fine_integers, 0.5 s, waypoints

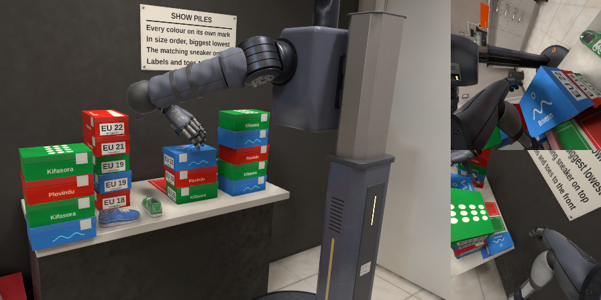R 499 -230 413, -1 -8 -100, 83 55 -5, 96, tips 15 -25 115, 21 119 116, 4 120 117, -12 120 113, -28 116 93. L 476 189 222, 10 -56 -82, 99 3 10, 96, tips 15 25 116, 22 -119 117, 4 -119 117, -13 -120 114, -28 -116 93. Base. Camera -664 855 508, 78 -57 -23, -58 -81 4
49893,-23038,41334,14665,27450,-1190,9600,1509,-2548,11533,2087,11875,11608,388,11968,11702,-1219,12007,11313,-2805,11613,9308,47595,18938,22203,18472,18427,-4632,9600,1462,2532,11578,2151,-11868,11654,376,-11928,11746,-1259,-11979,11386,-2832,-11615,9324,0,0,0

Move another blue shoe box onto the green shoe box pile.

49849,-23045,41374,14648,27455,-1189,9600,1516,-2523,11547,2092,11890,11590,392,11970,11697,-1209,11981,11399,-2775,11751,9199,47595,18938,18803,18314,18578,-4587,9600,1462,1932,11878,2151,-11268,12004,376,-11478,12096,-1259,-11429,11736,-2830,-11071,9764,2,0,1
